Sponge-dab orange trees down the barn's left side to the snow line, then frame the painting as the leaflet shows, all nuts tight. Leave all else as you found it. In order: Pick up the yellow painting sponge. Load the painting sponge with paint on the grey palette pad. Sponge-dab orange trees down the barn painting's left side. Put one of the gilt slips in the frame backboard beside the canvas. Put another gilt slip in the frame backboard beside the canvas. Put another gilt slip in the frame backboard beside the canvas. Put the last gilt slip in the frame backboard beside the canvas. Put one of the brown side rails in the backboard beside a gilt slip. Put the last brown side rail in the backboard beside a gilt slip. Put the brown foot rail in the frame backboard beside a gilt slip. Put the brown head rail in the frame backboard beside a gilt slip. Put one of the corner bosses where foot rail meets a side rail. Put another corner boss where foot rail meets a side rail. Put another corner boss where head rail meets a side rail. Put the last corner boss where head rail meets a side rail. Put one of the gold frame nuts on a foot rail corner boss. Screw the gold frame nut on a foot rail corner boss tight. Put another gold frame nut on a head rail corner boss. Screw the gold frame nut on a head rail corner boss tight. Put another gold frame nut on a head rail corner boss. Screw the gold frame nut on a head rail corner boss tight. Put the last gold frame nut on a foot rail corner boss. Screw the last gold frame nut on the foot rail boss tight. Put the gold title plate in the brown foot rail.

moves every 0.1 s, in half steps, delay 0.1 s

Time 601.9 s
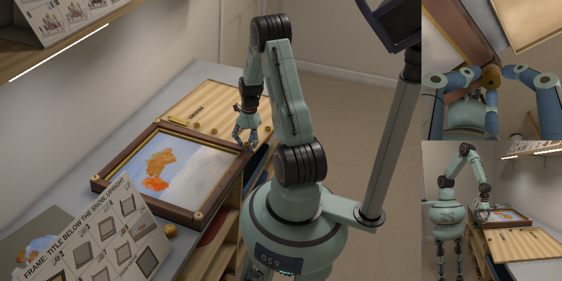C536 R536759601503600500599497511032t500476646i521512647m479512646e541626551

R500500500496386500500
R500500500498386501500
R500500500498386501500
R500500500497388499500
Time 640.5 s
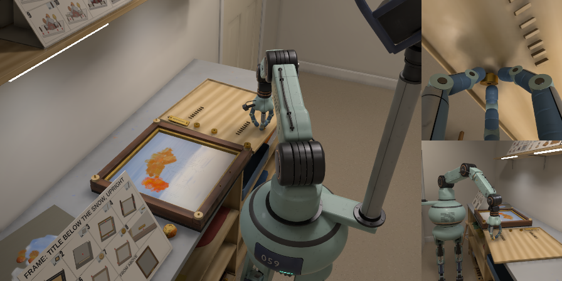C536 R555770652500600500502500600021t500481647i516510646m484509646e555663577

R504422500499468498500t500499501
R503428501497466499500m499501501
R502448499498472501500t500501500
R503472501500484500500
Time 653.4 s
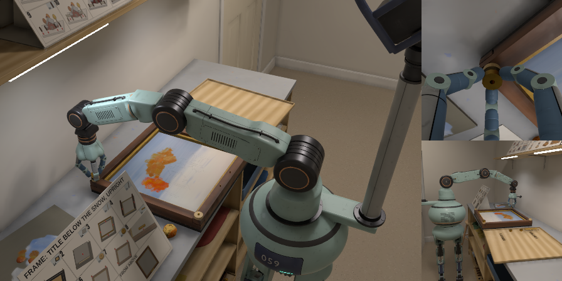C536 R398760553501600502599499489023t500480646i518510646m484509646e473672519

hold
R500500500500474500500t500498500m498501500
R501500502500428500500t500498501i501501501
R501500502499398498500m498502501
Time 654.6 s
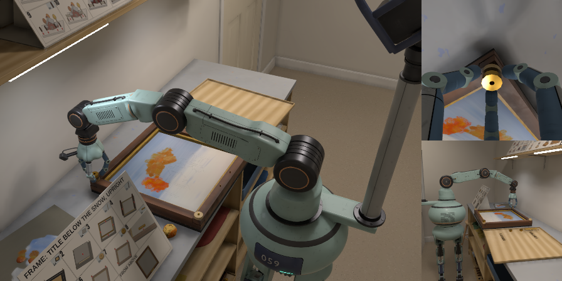C536 R398760554501600502489498599032t500475646i521512647m479512647e473671519

R500500500499388498500
R500500500499386498500
R500500500501384497500
R500500500501386497500
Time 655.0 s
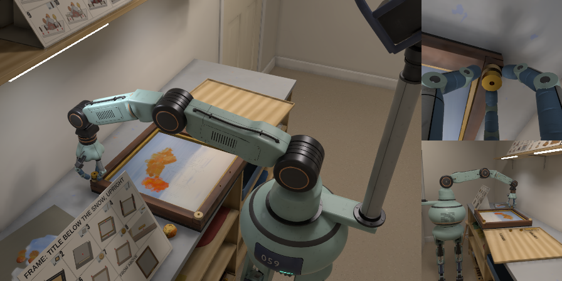C536 R398760554501600502417500556032t500475646i521512647m479512647e473671520

R500500500498386497500
R500500500498388497500
R500500500499386498500
R500500500499384498500
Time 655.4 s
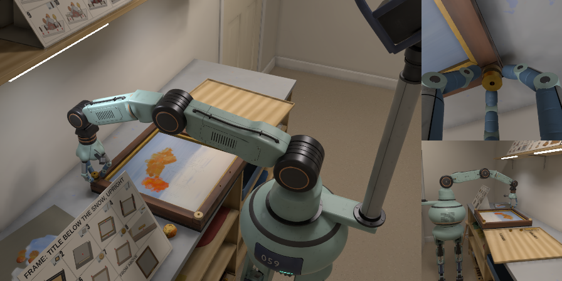C536 R398760554502600502404502473032t500475646i521512647m479512647e473672520

R500500500499386498500
R500500500499388498500
R500500500499386498500
R500500500499386498500
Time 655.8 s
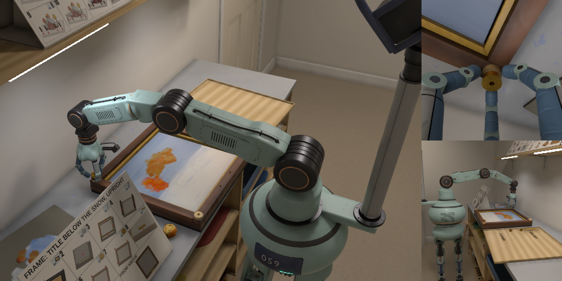C536 R398760554502600502459502409032t500475646i521512647m479512647e473672520

R500500500499388498500
R500500500499384498500
R500500500499386498500
R500500500500414500500
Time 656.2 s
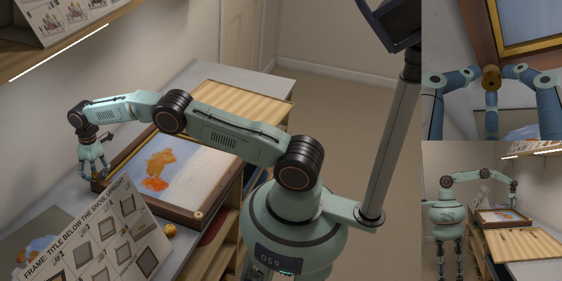C536 R398760554502600502544501410032t500475646i521512647m479512647e473672520

R500500500500458500500
hold
hold
hold
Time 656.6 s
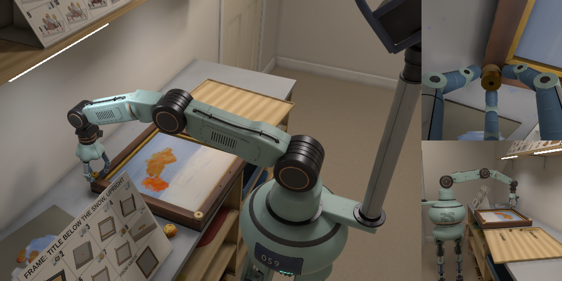C536 R398760554502600502575500434032t500475646i521512647m479512647e473672520

Rt500505500i495498500m505498500
hold
Rt500505500i495498500m505497500
Rt500501500i498499499m502498499
Rt500503498i495497497m506496497
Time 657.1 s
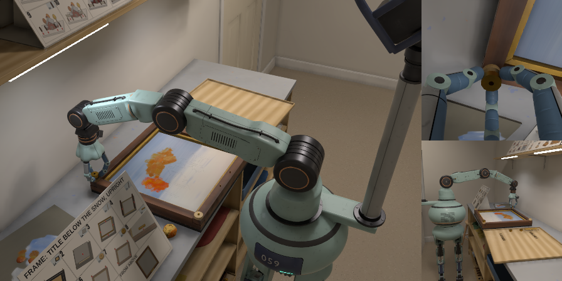C536 R398760554502600502575500434024t500480647i517510647m483510647e473672520

Rt500506497i492495496m509495495
R498500501501526502500
R498500501501572502500t500505498i494496497
R500502500501604502500i493496497m508494496
R501502502501614502500t500506498i491496496m508493496
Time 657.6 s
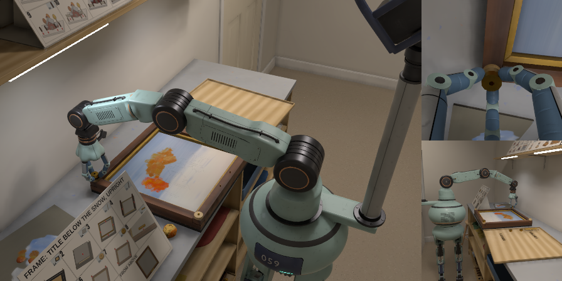C536 R398760554501600502556501417021t500481646i516509646m484511646e473672520

R501500502501616502500t500507497i490495495m509492495
R499500503501612502500m510492494
R499500503501614502500i490494495
R501500502501614502500
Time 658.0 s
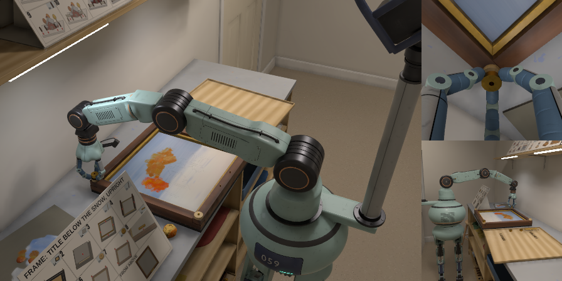C536 R398760554501600502473502404021t500482646i516509646m484510646e473672519

R501500502501614502500
R501500502501614502500
R501500502501614502500
R501500502501616502500
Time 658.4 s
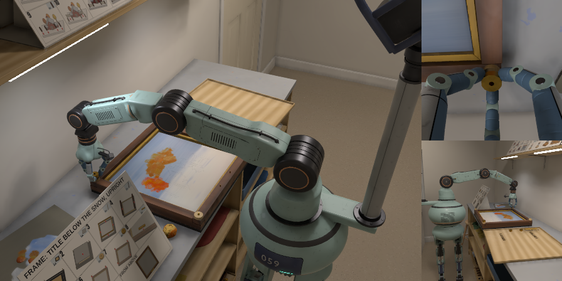C536 R398760554502600502409502458021t500482646i516509646m484510646e473672520

R501500502501612502500
R501500502502614503500
R501500502502614503500t500507497i490495495m509491495
R500500500501614502500
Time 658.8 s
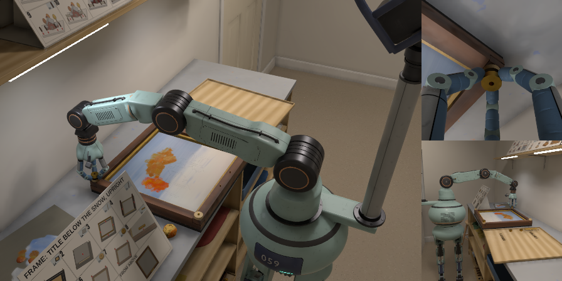C536 R398760554501600502410500544021t500481646i516509646m484510646e473672520

R500500500501614502500
R500500500501612502500
R500500500501614502500
R500500500501614502500
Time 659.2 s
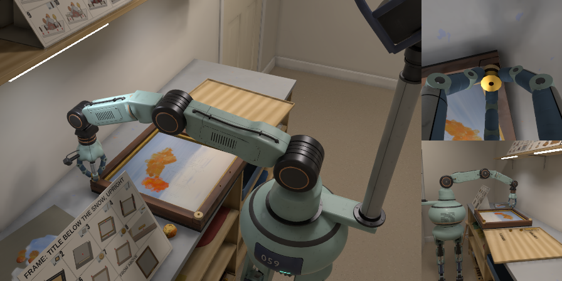C536 R398760554502600502476498597021t500481646i515509645m484509646e473673520

R500500500502616503500
R500500500502614503500
R500498500501614502500
R500500500501612502500
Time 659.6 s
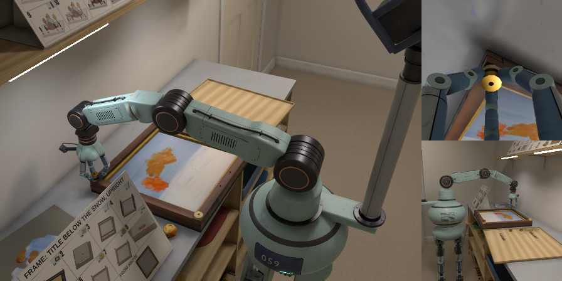C536 R398760554501600502567498574021t500481646i515509645m484509646e473672520

R500500500501614502500
R500498500501614502500
R500500500501590502500
R500500500501542502500
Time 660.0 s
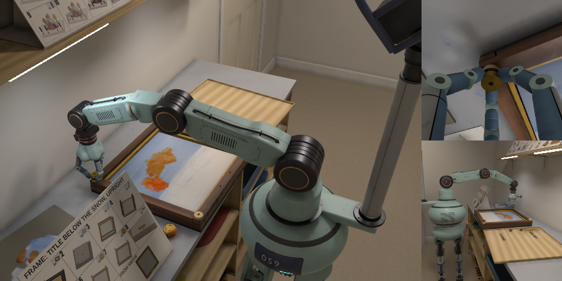C536 R398760554501600502600498507021t500481646i515509645m484509646e473672520

hold
Rt500506497i493496497m509493495
Rt500505498i495497498m507494496
Rt500502499i498498499m503497498
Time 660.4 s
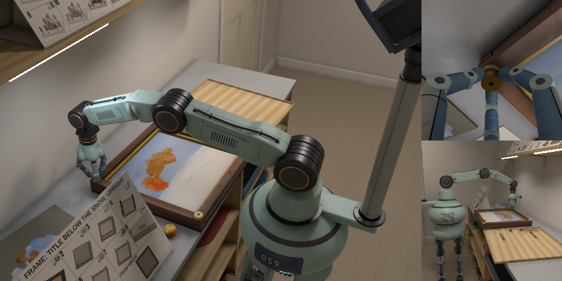C536 R398760554501600502599499488021t500481646i515510646m483509646e473671520

Rt500501500i499500500m501500500
Rt500498500i502501500m498501500
Rt500497500i503501500m497501500
R500500500
hold
Rt500499500i502501500m499501500
Rt500499500m499501500
R500500500499474498500t500498500i502501500
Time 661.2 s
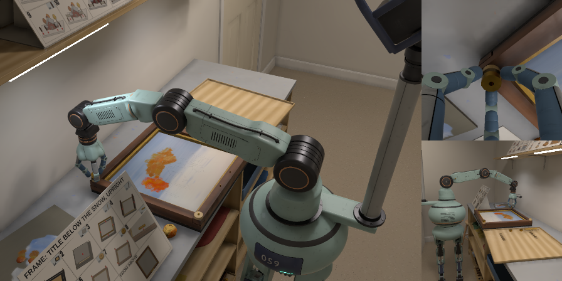C536 R398760554501600502599499489029t500477646i519511646m480511646e473671520

R500500500499428498500t500499501i502501501
R500500500499396498500t500499501
R500500500499386498500
R500500500499386498500
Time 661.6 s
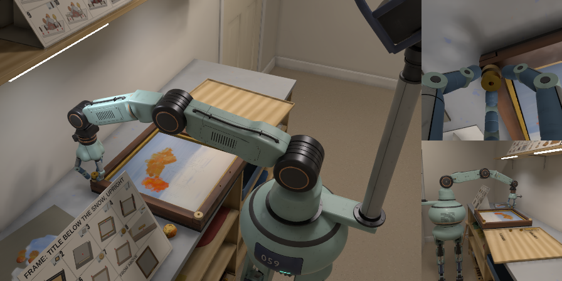C536 R398760554502600502594498535032t500476647i521512647m479512646e473672520

R498500501499388498500
R498500501499386498500
R500500500499386498500
R500498500499384498500
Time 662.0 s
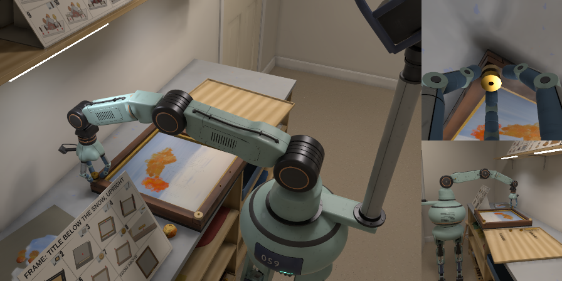C536 R398760554502600502534498594032t500476647i521512647m479512646e473673520

R500500500499386498500
R500500500499386498500
R500500500499386498500
R500500500499386498500
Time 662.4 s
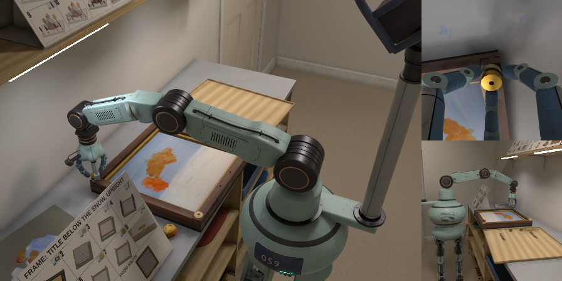C536 R398760554501600502449499586032t500476647i521512647m479512646e473672520

R500500500499386498500
R502500499498386497500
R502502499498388497500
R500502500499386498500
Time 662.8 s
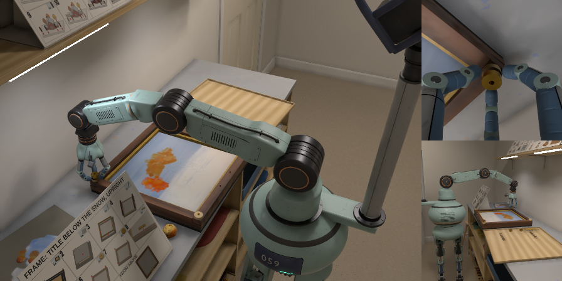C536 R398760554501600502401501516032t500476647i521512647m479512646e473672520

R498500501499386498500
R500498500499386498500
R500500500499386498500
R500500500500386500500
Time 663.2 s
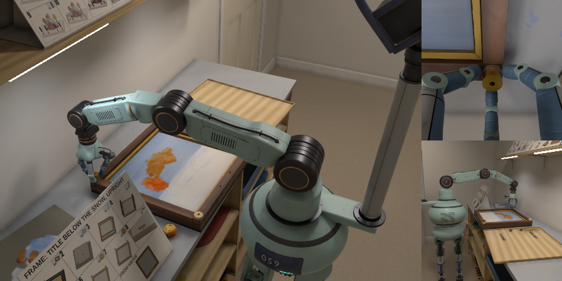C536 R398760554502600501424502435032t500476647i521512647m479512646e473672520

R500500500499386498500
R500498500501386497500
R500500500499386498500
R499500498499386498500
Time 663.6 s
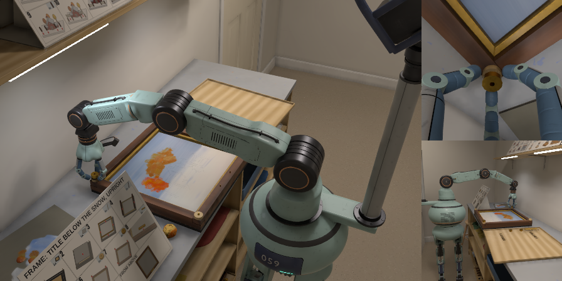C536 R398760554502600502501502400032t500476647i521512647m479512646e473672520

R500502500499388498500
R500500500500412500500
R500500500500458500500
R500498500500490500500
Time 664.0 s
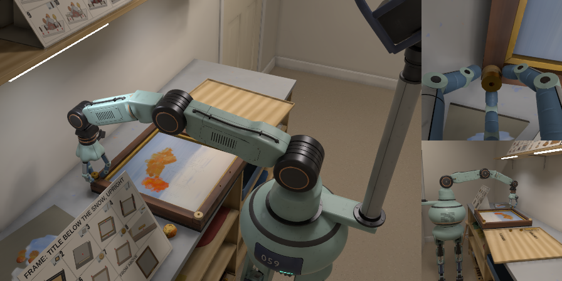C536 R398760554501600502574501433032t500476647i521512647m479512646e473672520

hold
R500500500
Rt500506500i495497500m504498500
hold
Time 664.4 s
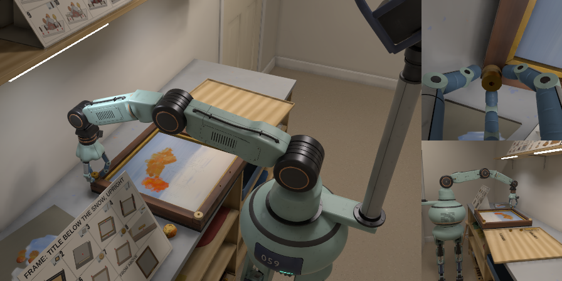C536 R398760554501600502575500434032t500476647i521512647m479512646e473672520

Rt500506500i495497500m504498500
Rt500502499i497498499m502499499
Rt500505497i493496496m506496497
Rt500508496i489494494m510494495
R500500500500526500500t500509496m510494495
R500500500501572502500i490494495
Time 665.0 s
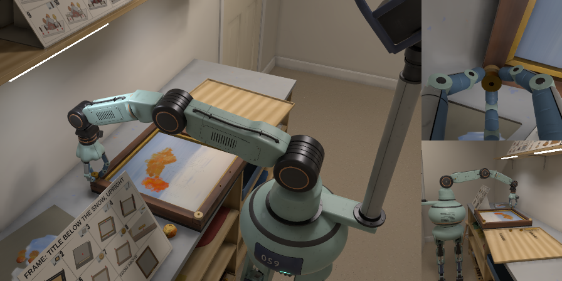C536 R398760554501600502575500434021t500482646i516510646m483510646e473672520

R500500500501604502500m510494495
R500500500501612502500t500509496i489493494m511493494
R500500500501614502500i488494494m510493495
R500500500501614502500
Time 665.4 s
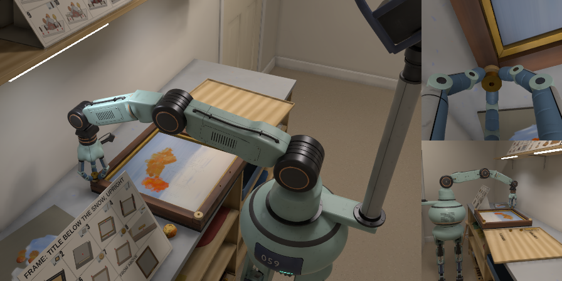C536 R398760554501600502516502401021t500482646i516509646m484510646e473672520

R500500500501614502500m510492495
R498500501501614502500
R498500501501614502500
R501500502501616502500
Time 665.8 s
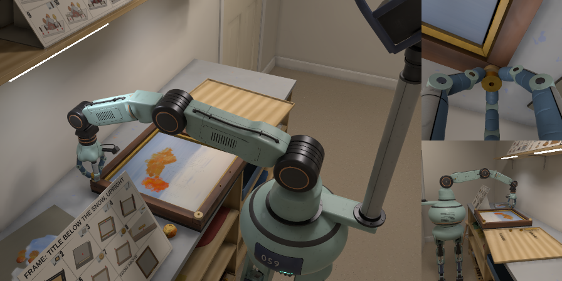C536 R398760554502600502435503424021t500482646i516509646m484510646e473672519

R501500502501614502500
R499500503502614503500
R499500503502614503500
R501500502501614502500
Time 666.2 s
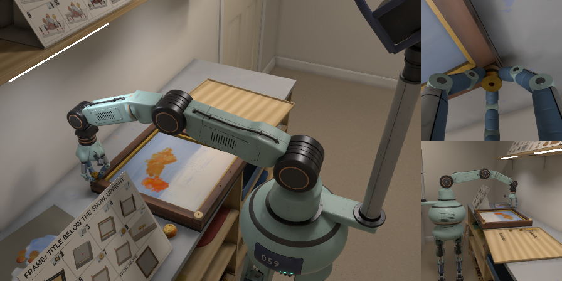C536 R398760554502600502400502501021t500482646i516509646m484510646e473672519

R501500502499614503500
R501500502501614502500
R501500502501614502500
R501500502501614502500
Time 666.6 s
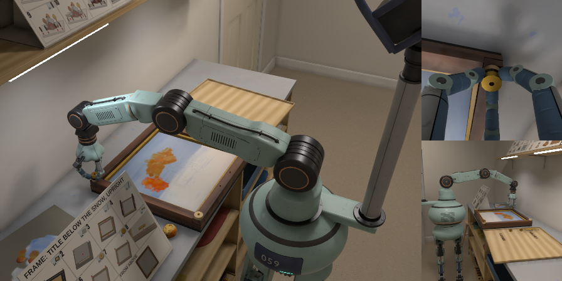C536 R398760554502600502437500578021t500482646i516509646m484510646e473672520

R501500502501614502500
R501500502501614502500m509491495
R501500502501614502500
R500500500501614502500
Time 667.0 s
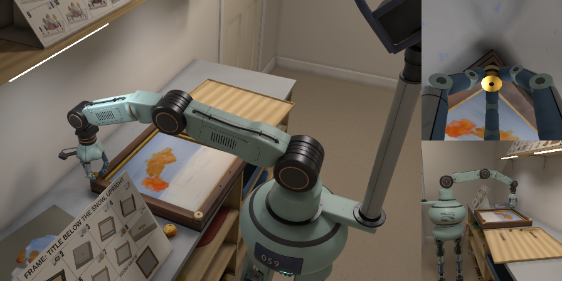C536 R398760554501600501519498598021t500482646i516509646m484509646e473673520

R500500500503614501500
R500498500503614501500
R500498500501616502500
R500500500502616503500
